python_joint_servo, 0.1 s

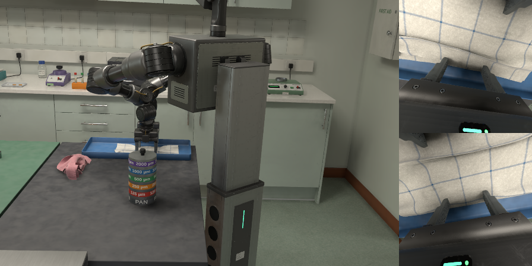R joints 77 -14 -124 54 -56 11 18, 511 39 19, -7 5 -100, 56 83 0, 76. L joints 71 16 -111 102 -64 -27 139, 415 105 19, 7 -5 -100, -57 -82 0, 76. Torso joints 896. Base. Camera -1247 1080 743, 75 -59 -30, -60 -80 5
right.servo_j([1.344, -0.236, -2.160, 0.949, -0.978, 0.194, 0.318])
right.gripper.move(0.076)
left.servo_j([1.245, 0.279, -1.945, 1.786, -1.114, -0.465, 2.425])
left.gripper.move(0.076)
torso.move(0.896)
base.move(0.000, 0.000, 0.000)

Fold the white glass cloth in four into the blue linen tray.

right.servo_j([1.324, -0.247, -2.163, 0.904, -0.980, 0.203, 0.291])
right.gripper.move(0.066)
left.servo_j([1.234, 0.281, -1.948, 1.760, -1.098, -0.462, 2.401])
left.gripper.move(0.066)
torso.move(0.895)
